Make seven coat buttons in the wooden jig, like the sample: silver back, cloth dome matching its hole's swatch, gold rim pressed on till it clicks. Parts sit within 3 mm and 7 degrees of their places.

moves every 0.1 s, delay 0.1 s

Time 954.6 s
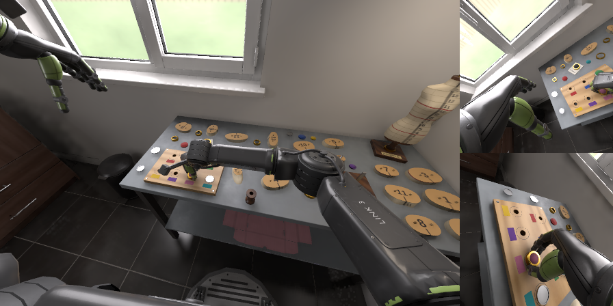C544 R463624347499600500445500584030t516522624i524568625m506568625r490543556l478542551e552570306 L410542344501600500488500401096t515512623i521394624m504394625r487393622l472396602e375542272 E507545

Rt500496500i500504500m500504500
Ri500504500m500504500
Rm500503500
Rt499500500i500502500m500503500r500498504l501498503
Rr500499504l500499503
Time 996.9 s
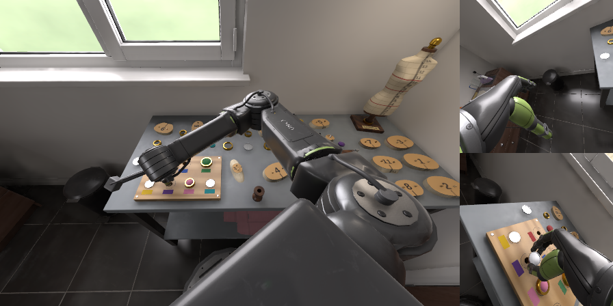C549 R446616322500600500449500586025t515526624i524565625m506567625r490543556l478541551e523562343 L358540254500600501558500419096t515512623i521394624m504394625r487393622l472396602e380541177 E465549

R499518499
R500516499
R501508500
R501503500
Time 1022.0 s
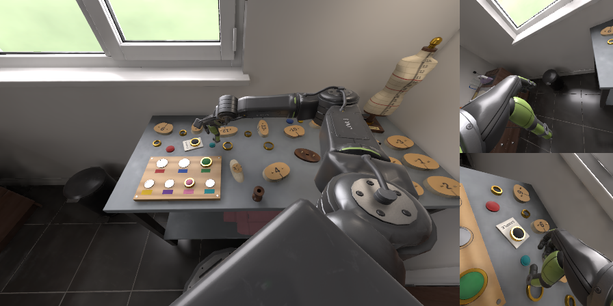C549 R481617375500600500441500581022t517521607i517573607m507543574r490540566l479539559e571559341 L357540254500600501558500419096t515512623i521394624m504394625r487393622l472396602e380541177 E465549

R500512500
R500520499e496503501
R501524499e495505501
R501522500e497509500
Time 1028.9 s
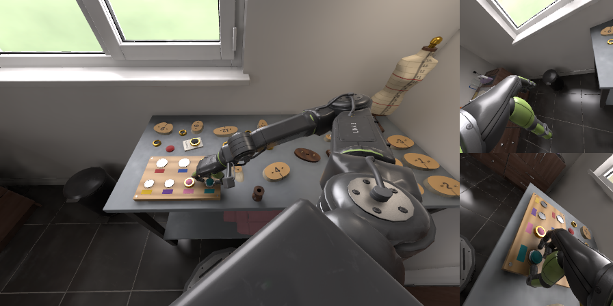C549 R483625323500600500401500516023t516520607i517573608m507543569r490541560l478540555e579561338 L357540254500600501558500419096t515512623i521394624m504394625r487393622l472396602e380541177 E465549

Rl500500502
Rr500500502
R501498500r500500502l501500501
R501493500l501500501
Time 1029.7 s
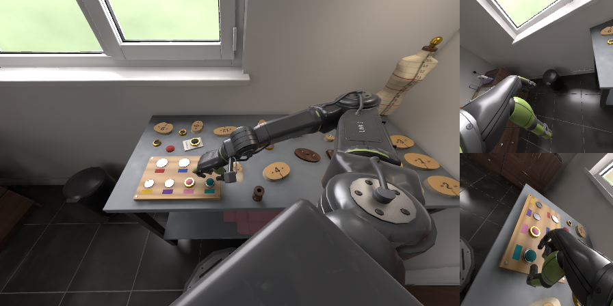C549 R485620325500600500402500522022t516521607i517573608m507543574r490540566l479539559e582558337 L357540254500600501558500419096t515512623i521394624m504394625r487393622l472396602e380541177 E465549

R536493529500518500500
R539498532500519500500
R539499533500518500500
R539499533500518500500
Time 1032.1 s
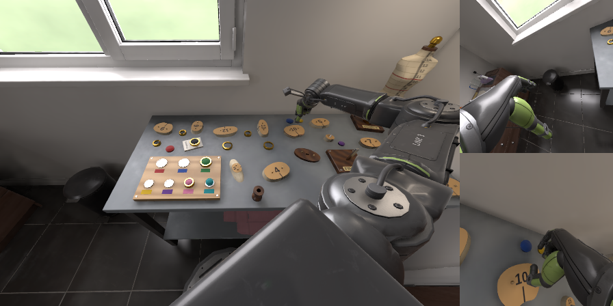C549 R586618411499600499534501594022t516521607i517573608m507543574r490540566l478539559e605553316 L357540254500600501558500419096t515512623i521394624m504394625r487393622l472396602e379541177 E465549

R527506523501518499500e481503521
R518507516501513499500e485504516
R511507510501508499500e489503510
R505503504
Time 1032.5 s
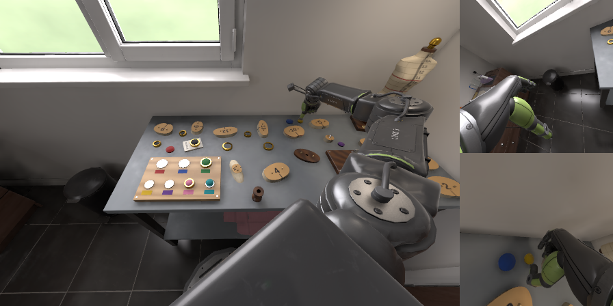C549 R597621420500600500555500584022t516521607i517573608m507543574r490540566l478539559e598555324 L357540254500600500558500419096t515512623i521394624m504394625r487393622l472396602e380541176 E465549

hold
R499499500500500500500
hold
R500499499
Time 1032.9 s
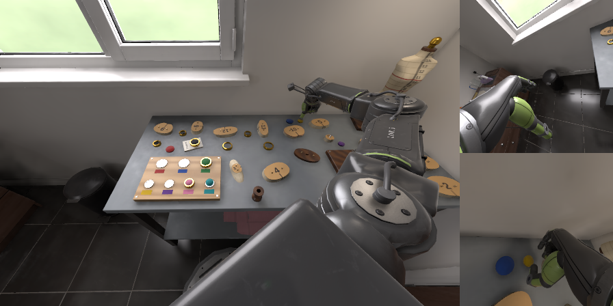C549 R597622421500600500556500583022t516521607i517573608m507543574r490540566l478539559e596555326 L357540254500600501558500419096t515512623i521394624m504394625r487393622l472396602e380541177 E465549

R500500499
R500506498
R499513498
R499518498
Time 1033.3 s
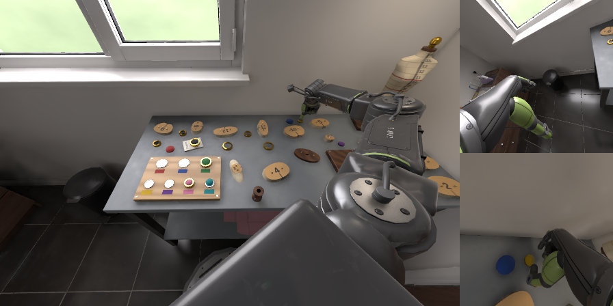C549 R598624420500600500556500583022t516521607i517573608m507543574r490540566l478539559e596556326 L357540254500600501558500419096t515512623i521394624m504394625r487393622l472396602e380541177 E465549

R499520499
R499514499
R500507499
hold
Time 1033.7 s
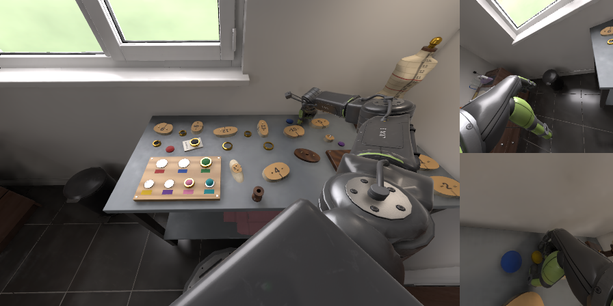C549 R597631420500600500556500583022t516521607i517573607m507543574r490540566l478539559e594558327 L357540254500600501558500419096t515512623i521394624m504394625r487393622l472396602e380541177 E465549

R500501499
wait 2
Rt501505500i500496501
hold
Ri501495501
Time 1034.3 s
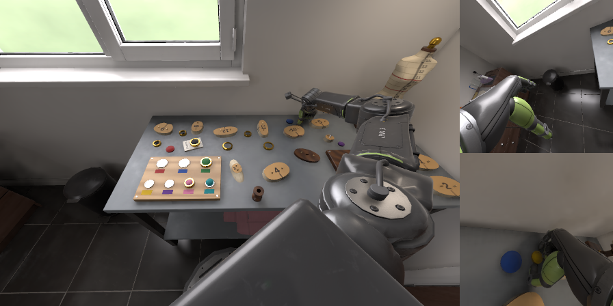C549 R597632420500600500556500583021t516522607i517572607m507543574r490540566l478539559e594558328 L357540254500600501558500419096t515512623i521394624m504394625r487393622l472396602e380541177 E465549

Ri500495501
Rt500501500
Rt500497500i501495501
Rt500499500i500499500
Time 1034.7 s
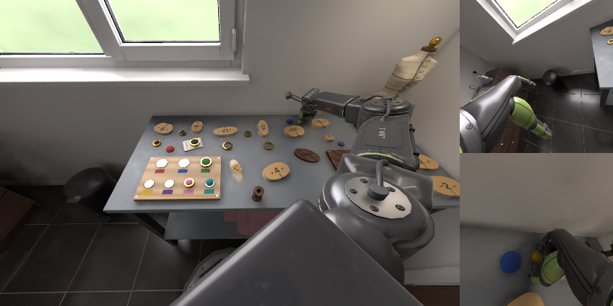C549 R598632420500600500556500583014t517526607i517567608m507543574r490540566l478539559e594558328 L357540254500600501558500419096t515512623i521394624m504394625r487393622l472396602e380541177 E465549

Rt500502499i500498499m500500498r500501498l500501499
Rt500505498i500498498m500500497r500500497l501500497
Rm500500497r500500497l501501497
Rt501504499i501496499m500500497r500500497
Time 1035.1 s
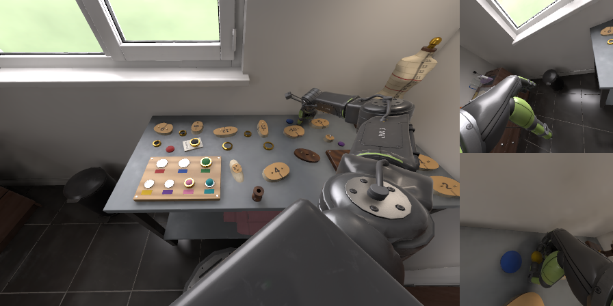C549 R597632420500600500556500583013t517526606i518565607m507543572r490540564l478539558e594558328 L357540254500600501558500419096t515512623i521394624m504394625r487393622l472396602e380541177 E465549

Rm500500497r500500497l501501498
Rm500500497r500500497l500500498
Rt500503499i500495499m500500497r500500497l500500498
hold
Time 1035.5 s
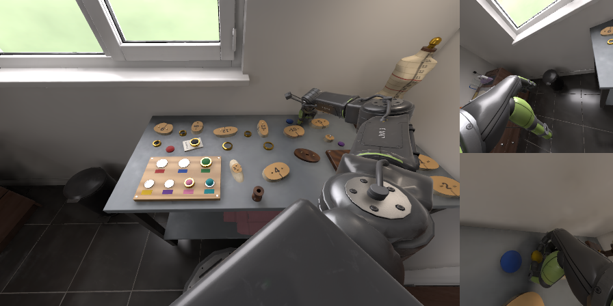C549 R598632420500600500556500583012t518527606i518566607m507543569r490540561l479540555e594558328 L357540254500600501558500419096t515512623i521394624m504394625r487393622l472396602e380541177 E465549

R500497500m500500497r500501497l500501498
R500490499
R497480498500498500500
R491470495500496500500m500501498r500501499l500501498
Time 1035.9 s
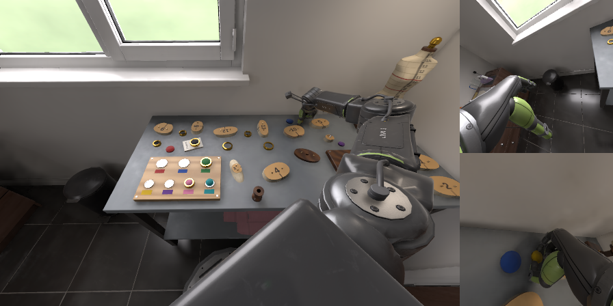C549 R597630420500600500556500583012t518527606i517566608m507543565r490541558l478541553e595557327 L357540254500600501558500419096t515512623i521394624m504394625r487393622l472396602e380541177 E465549

R480468488500494500500
R467474479500492500500
R457484474500490500500m500501499r500501499
R453493473500490500500
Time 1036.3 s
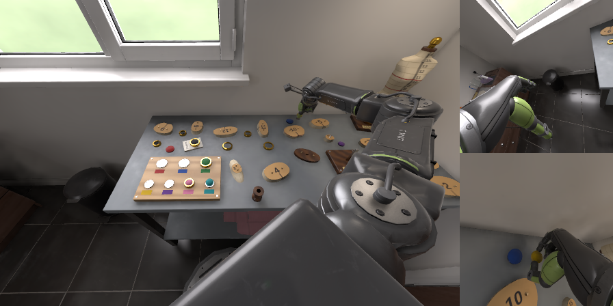C549 R589619415500600500549500587013t518527606i517566608m507544563r490542557l478542551e601554322 L357540254500600501558500419096t515512623i521394624m504394625r487393622l472396602e380541177 E465549

R452498472500491500500
R452500472499491500500
R452500472499490501500
R452500472499490501500
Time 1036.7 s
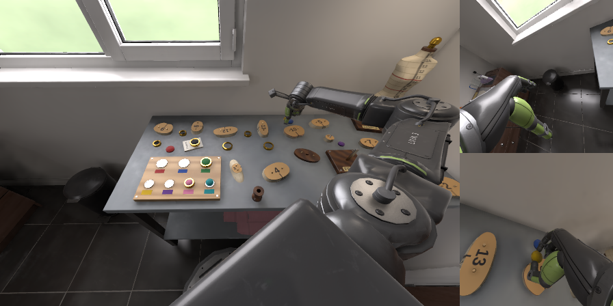C549 R568617403501600501535499593013t518527606i517566608m507545563r490542556l478542551e604553318 L357540254500600501558500419096t515512623i521394624m504394625r487393622l472396602e380541177 E465549

R452499472499491500500
R452499472500491500500
R453500472500490500500
R453500472499490500500e488500513
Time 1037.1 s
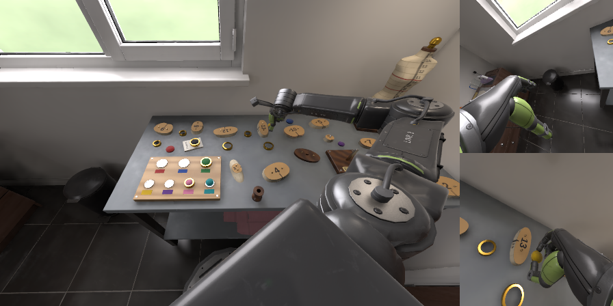C549 R547617391500600501522499598013t518527606i517566608m507545563r490542556l478542551e602554321 L357540254500600501558500419096t515512623i521394624m504394625r487393622l472396602e380541177 E465549

R453499473499491501500e485500516
R453499473500491501500e482501517
R453500472500490500500
R453499472499490500500
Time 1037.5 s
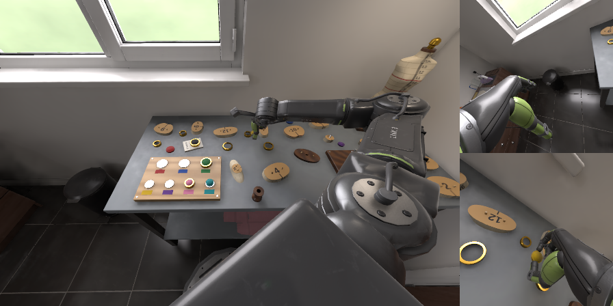C549 R526617379500600500507500600013t518527606i517566608m507545563r490542556l478542551e595555327 L357541254500600501558500419096t515512623i521394624m504394625r487393622l472396602e380541177 E465549

R453499472499491500500
R453499473500491500500
R453500473500491500500e464501521
R454500472500491500500e462502519
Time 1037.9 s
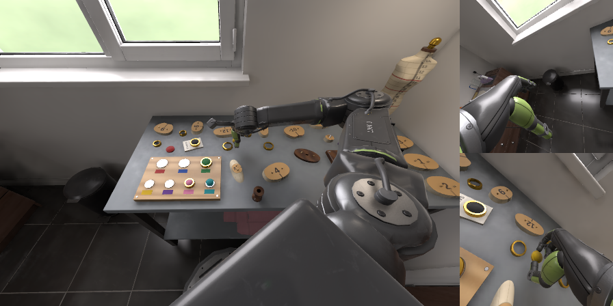C549 R505617367500600500493500600013t518527606i517566608m507545563r490542556l478542551e583557336 L357540254500600501558500419096t515512623i521394624m504394625r487393622l472396602e380541177 E465549

R454499472500490500500e459505516
R453499472499490501500e457504514
R454500473499491501500e455503512
R454499473500491500500
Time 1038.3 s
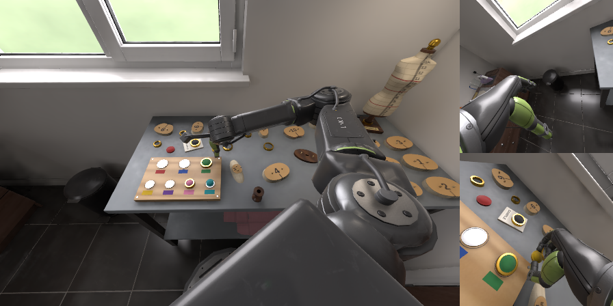C549 R484618354500600500478500598013t518527606i517566608m507545563r490542556l478542551e565558343 L357541254500600501558500419096t515512623i521394624m504394625r487393622l472396602e380541177 E465549

R454497473500490500500
R454498472500490501500
R455500472500491501500
R454500473500491500500
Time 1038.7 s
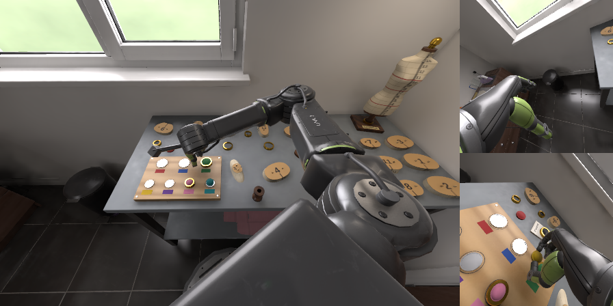C549 R463617342500600500464500593013t518527606i517566608m507545563r490542556l478542551e544559346 L357540254500600501558500419096t515512623i521394624m504394625r487393622l472396602e380541177 E465549

R455499473500491500500
R454499472500491501500
R458500475500491501500
R463501478500490501500
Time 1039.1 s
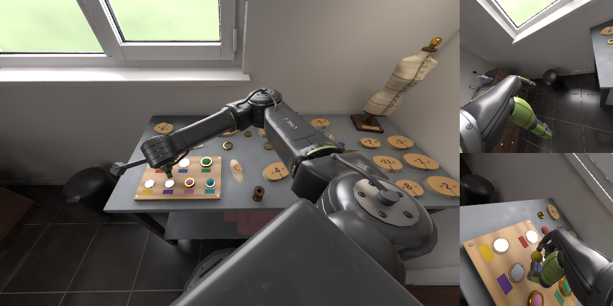C549 R442617330501600500452501588013t518527606i517566608m507545563r490542556l478542551e523560343 L358540254500600501558500419096t515512623i521394624m504394625r487393622l472396602e380541177 E465549

R471502482500492501500
R482502488500495501500
R491501494500497501500
R497500498
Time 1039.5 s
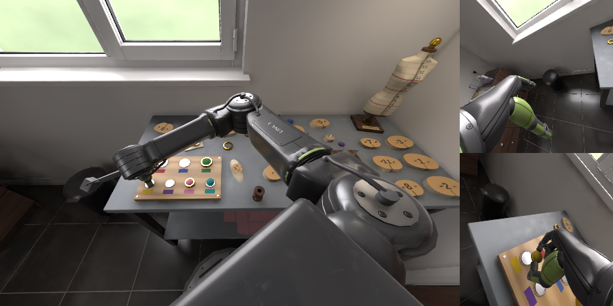C549 R429618322500600500442501582013t518527606i517566608m507545563r490542556l478542551e511561339 L358540254500600501558500419096t515512623i521394624m504394625r487393622l472396602e381541177 E465549

hold
hold
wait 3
R502499499
Rt499502499i501494498r499501500
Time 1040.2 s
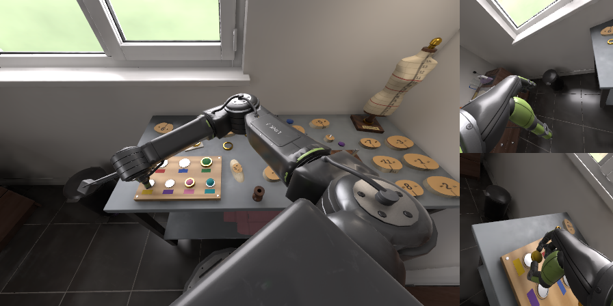C549 R428619322500600500441500581013t518527606i517566608m507545563r490542556l478542551e510561339 L358540254500600501558500419096t515512623i521394624m504394625r487393622l472396602e380541177 E465549

R502499500
hold
hold
R501504500
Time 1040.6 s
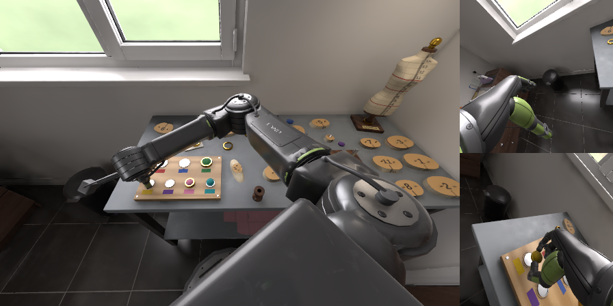C549 R428619322500600500441500581013t517527607i517565608m507545563r490543556l478542551e511561339 L358540254500600501558500419096t515512623i521394624m504394625r487393622l472396602e380541177 E465549

R501510501
R501513501
R501513500
R501509500
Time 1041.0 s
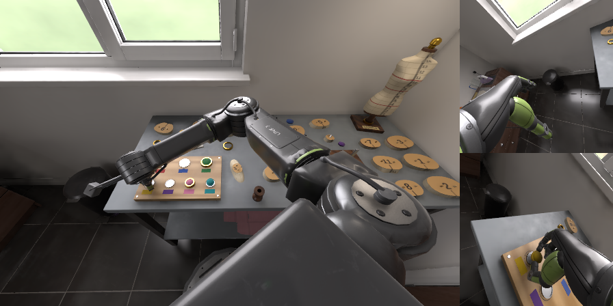C549 R428623322500600500441500581013t517527607i517565608m507545563r490543556l478542551e511564338 L358540254500600501558500419096t515512623i521394624m504394625r487393622l472396602e380541177 E465549

R502505500
hold
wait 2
R500499500
hold
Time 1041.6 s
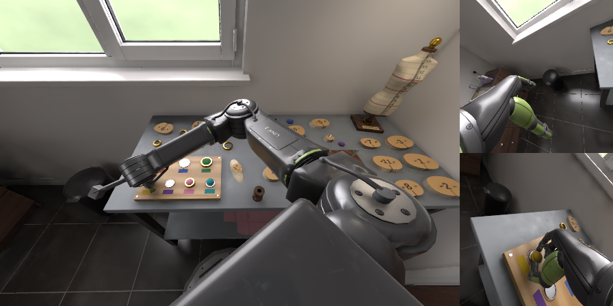C549 R428626322500600500441500581013t517527607i517565608m507545563r490543556l478542551e511565338 L358540254500600501558500419096t515512623i521394624m504394625r487393622l472396602e380541177 E465549

hold
hold
Rt500501499i501497499
Rt501500500i500499500
Rt500498500i500502500
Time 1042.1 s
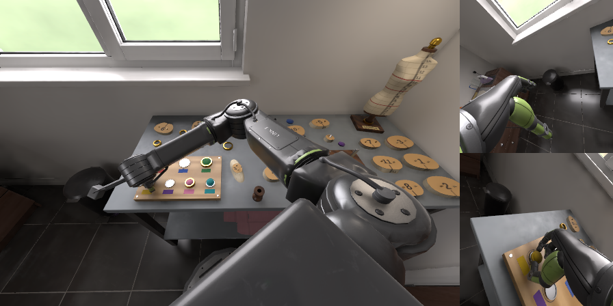C549 R428626322500600500441500581013t517527607i518565608m507545563r490543556l478542551e510565338 L358540254500600501558500419096t515512623i521394624m504394625r487393622l472396602e380541177 E465549

Rt499495501i499504500
Rt498493501i499507500m500499503r500499502l500499501
Rt499495500i499506500m500499506r500500504l501497503
Rt500498499r500499504l501498505
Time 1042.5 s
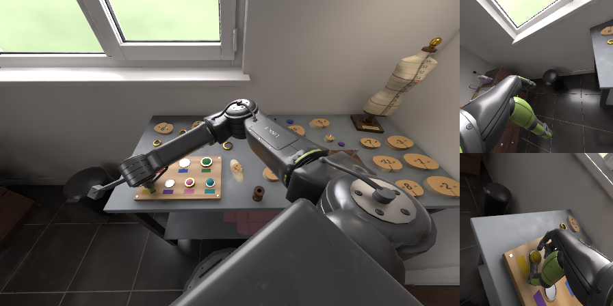C549 R428626322500600500441500581022t516521608i517571608m507544564r490543557l478541551e510565338 L358540254500600501558500419096t515512623i521394624m504394625r487393622l472396602e380541177 E465549

Rm500500506
Rm500500506r501497504l500500502
Rl500501503
Rr500499504
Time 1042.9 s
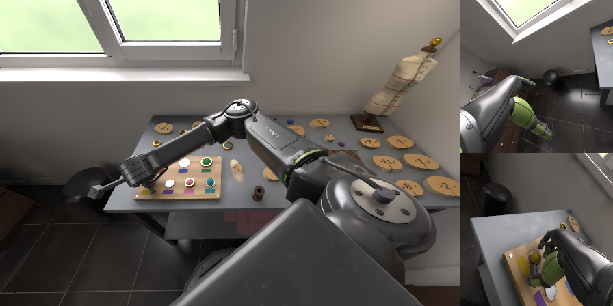C549 R428626322500600500441500581023t517520607i516573608m507544572r490540562l478539556e510565338 L358540254500600501558500419096t515512623i521394624m504394625r487393622l472396602e380541177 E465549

Rr500500502
R501495500r500500502l500500501
R501489500
R508484501500502500500l500499501
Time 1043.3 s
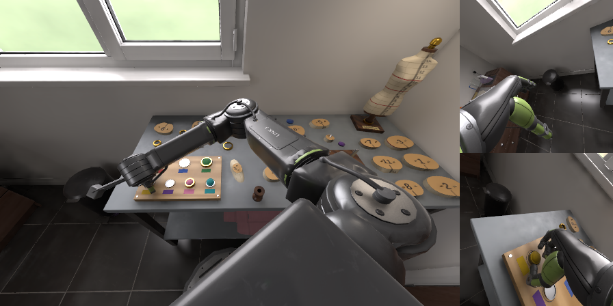C549 R428624322500600500441500581024t517520607i516573608m507544574r490540565l478540558e510565338 L358540254500600501558500419096t515512623i521394624m504394625r487393622l472396602e380541177 E465549

R520481505500507500500l501499501
R534483509500511500500
R546490512500513500500
R553496513500514500500
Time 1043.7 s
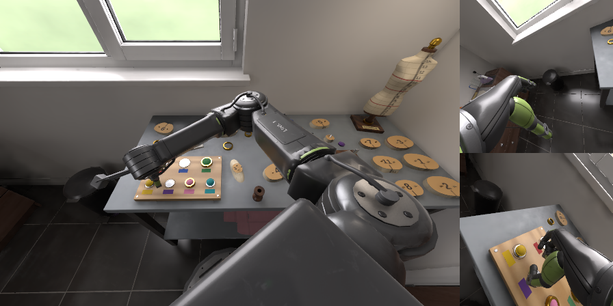C549 R438618325499600500451500587024t517520607i516573608m507544574r490540566l479539559e516561341 L358540254501600501558500419096t515512623i521394624m504394625r487393622l472396602e381541177 E465549

R555498514500514499500
R554499514500514499500
R553500514500515499500
R554500514500515499500
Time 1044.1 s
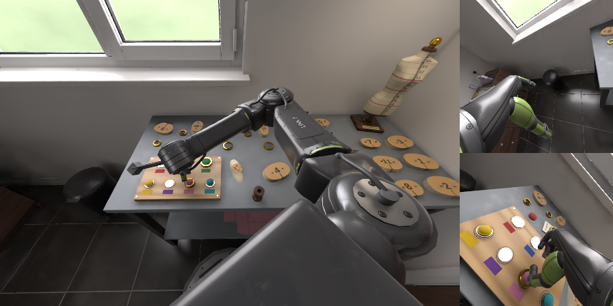C549 R462617331499600500471500596024t517520607i516573608m507544574r490540566l479539559e533560345 L358540254500600501558500419096t515512623i521394624m504394625r487393622l472396602e380541177 E465549

R554500514500514499500
R555500514500515499500
R555500514499515499500
R554500514499514500500
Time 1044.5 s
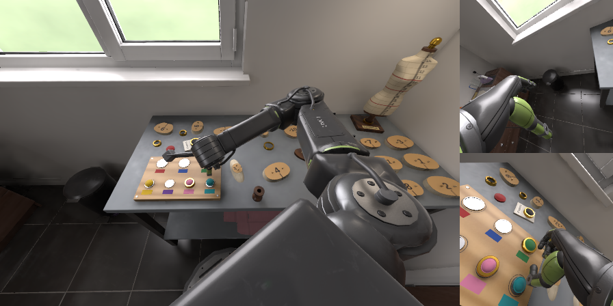C549 R485617337500600500494500600024t517520607i516573608m507544574r490540566l479539559e553560346 L357540254501600501558500419096t515512623i521394624m504394625r487393622l472396602e380541177 E465549

R554500514500514500500
R554499513500515499500
R553499513500515499500
R553500514500514500500
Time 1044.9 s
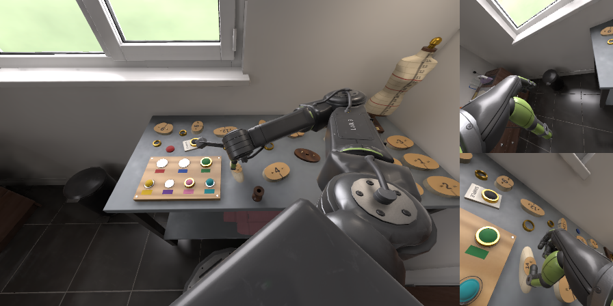C549 R508617344500600500516500599024t517520607i516573608m507544574r490540566l479539559e575559340 L357540254500600501558500419096t515512623i521394624m504394625r487393622l472396602e380541177 E465549

R553500514500514500500
R553499514500515499500
R553499514500515499500
R552499514501514500500
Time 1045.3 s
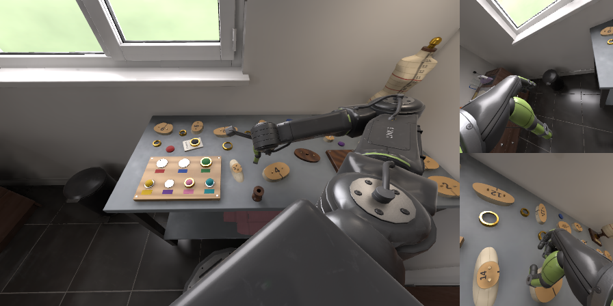C549 R532617350500600499537501593024t517520607i516573608m507544574r490540566l479539559e596556327 L357540254500600501558500419096t515512623i521394624m504394625r487393622l472396602e380541177 E465549

R553499515501514500500
R553500514500515499500
R553500514500515500500
R552499515500514500500
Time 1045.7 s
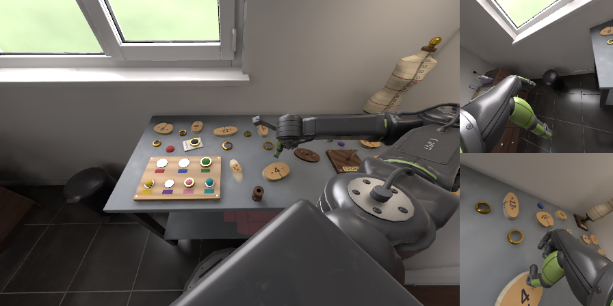C549 R555617356500600500557500582024t517520607i516573608m507544574r490540566l479539559e610552311 L357540254500600501558500419096t515512623i521394624m504394625r487393622l472396602e380541177 E465549

R552499514500514500500e515498472
R552499514500515499500
R552499514500514499500
R553500514500514500500
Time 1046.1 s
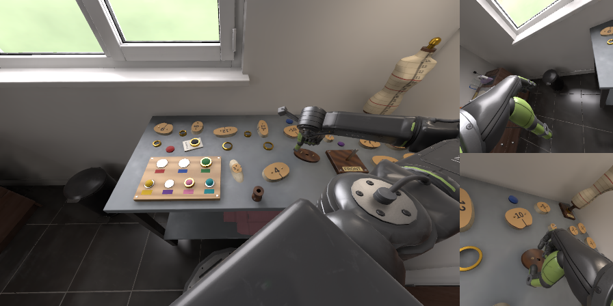C549 R579617363500600500574500568024t517520607i516573608m507544574r490540566l479539559e616550298 L357540254500600501558500419096t515512623i521394624m504394625r487393622l472396602e380541177 E465549

R553500515501515500500
R552499515501515499500e502500494
R552499515500514499500e501502497
R551500514500514500500e500502500
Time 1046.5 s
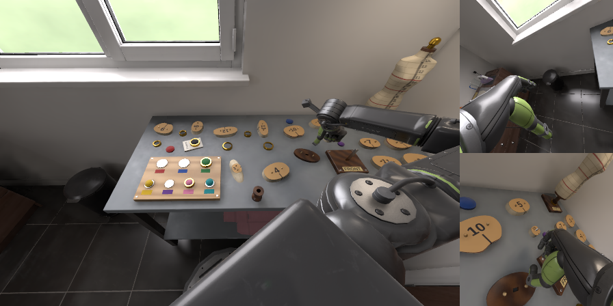C549 R602618369500600500587500550024t517520607i516573608m507544574r490540566l479539559e618549293 L357540254500600501558500419096t515512623i521394624m504394625r487393622l472396602e380541177 E465549

R553500514500515500500e499501503
R548502513501514499500e497501509
R542505512500514499500e496503512
R532507509500512499500
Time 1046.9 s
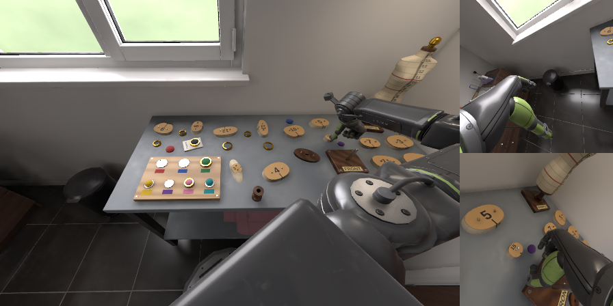C549 R624618375499600500596501530024t517520607i516573608m507544574r490540566l479539559e618549294 L357540254500600501558500419096t515512623i521394624m504394625r487393622l472396602e379541177 E465549

R520507506501508499500
R510505503500504499500
R503501502500502499500
hold
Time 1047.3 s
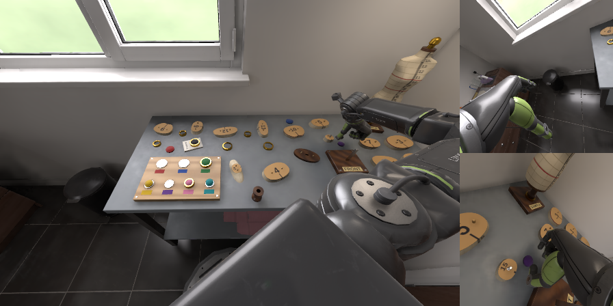C549 R633622377500600500598500519024t517520607i516573608m507544574r490540566l479539559e616551299 L357540254500600501558500419096t515512623i521394624m504394625r487393622l472396602e379541177 E465549

R499499499
hold
R499503499
R499511499
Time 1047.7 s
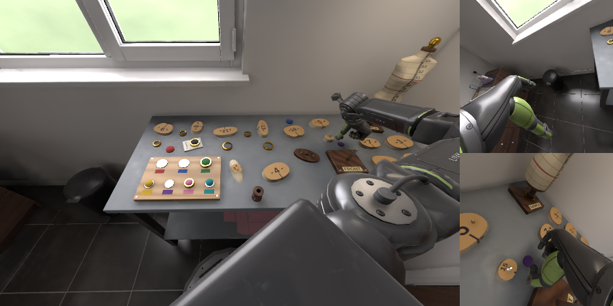C549 R633622377500600500598500519024t517520607i516573608m507544574r490540566l479539559e616551299 L357540254500600501558500419096t515512623i521394624m504394625r487393622l472396602e379541177 E465549

R499518498
R499521499
R499518500
R499511500
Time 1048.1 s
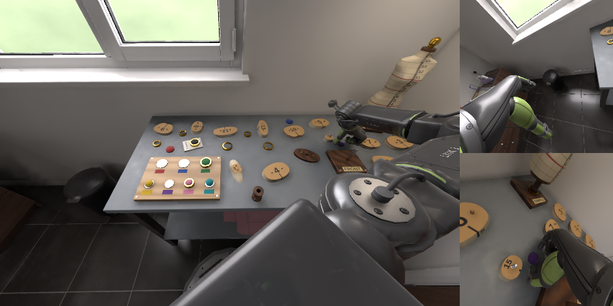C549 R633630376500600500598500519024t517520607i516573608m507544574r490540566l479539559e615551301 L357540254500600501558500419096t515512623i521394624m504394625r487393622l472396602e379541177 E465549

R499504499
R499501500
R499501500500500501500i500499500
hold
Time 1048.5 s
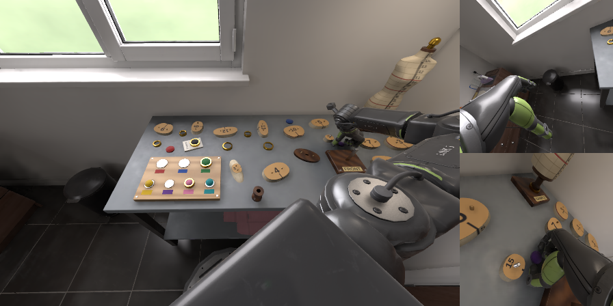C549 R633632377501600500598499519023t517520607i517573607m507544574r490540566l479539559e614551303 L357540254500600501558500419096t515512623i521394624m504394625r487393622l472396602e380541177 E465549

hold
Rt500505500i500496501
hold
Ri500496501
Rt500503500i500495501
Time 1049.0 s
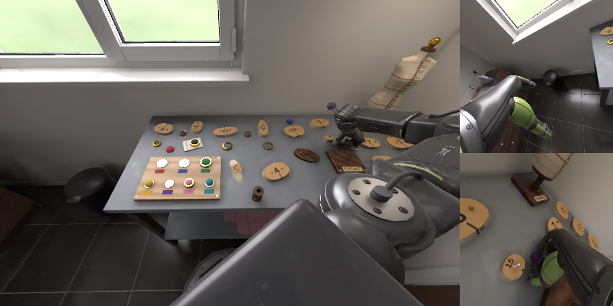C549 R633632377500600500598500519019t517524607i517570607m507544574r490540566l479539559e614551302 L357540254500600501558500419096t515512623i521394624m504394625r487393622l472396602e380541177 E465549

hold
Rt500497500i500495501
Rt500498500i500499500
Rt500501499i500498499m500499499r500501499l500500499
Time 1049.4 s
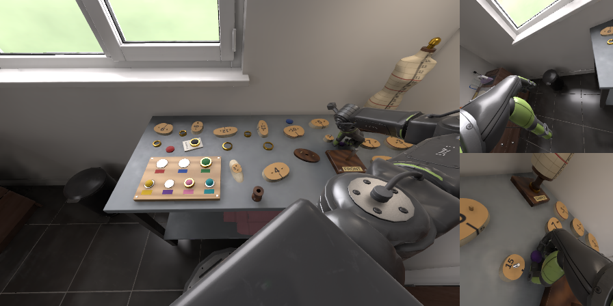C549 R633632377500600500598500518015t517525607i517566608m507544574r490540566l479539559e614551302 L357540254500600501558500419096t515512623i521394624m504394625r487393622l472396602e380541177 E465549

Rt501506498i501496498m500500497r500500497l500500497
hold
Rm500500497r500500497l501500497
Rm500500497r500500497l501501498
